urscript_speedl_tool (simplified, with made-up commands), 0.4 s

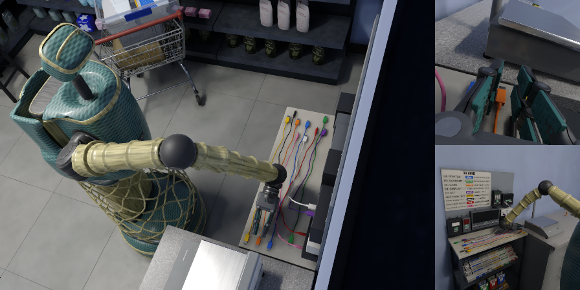R -59 1443 529, -35 32 -88, -93 0 37, 22. Base. Camera 1503, -13 83 54, 99 15 0

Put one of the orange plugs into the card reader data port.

speedl(in_tool([-0.052, 0.004, 0.037, 0.00, 0.00, 0.00]), a=5)
rq_move(205)
set_base([0.000, 0.000, 0.000])
